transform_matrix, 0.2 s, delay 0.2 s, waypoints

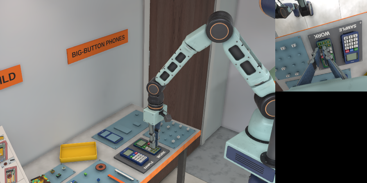R 396 256 37, 0 0 -100, -17 98 0, 12. Base. Camera -467 1121 898, 67 -59 -44, -66 -75 0
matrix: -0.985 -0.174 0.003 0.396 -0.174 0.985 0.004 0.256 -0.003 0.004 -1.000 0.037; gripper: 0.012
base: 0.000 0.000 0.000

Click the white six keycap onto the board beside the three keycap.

matrix: -0.984 -0.180 0.002 0.395 -0.180 0.984 0.000 0.255 -0.002 -0.001 -1.000 0.037; gripper: 0.022
